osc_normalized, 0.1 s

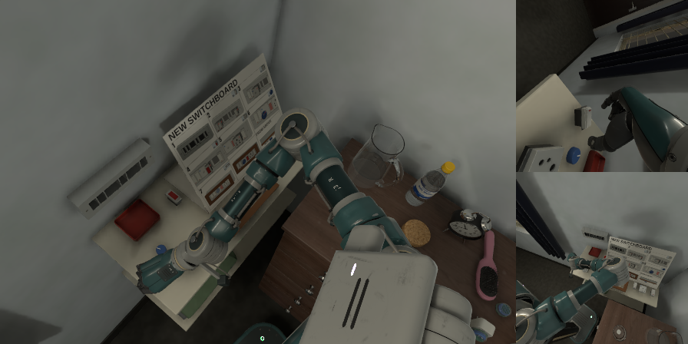R 439 114 70, 55 9 -83, -16 99 0, 42, tips 15 8 125, 15 85 126, 6 44 74, -10 41 66, -22 39 59. Base. Camera 151 141 1011, 31 -40 -86, -66 -74 11

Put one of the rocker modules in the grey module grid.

[0.002, 0.002, 0.001, -0.004, 0.046, -0.108, 0.14, 0.000, 0.000, 0.000, 0.000, 0.000, 0.000, 0.000, 0.000, 0.000, 0.000, 0.000, 0.000, 0.000, 0.000, 0.000, 0.000, 0.000, 0.000]
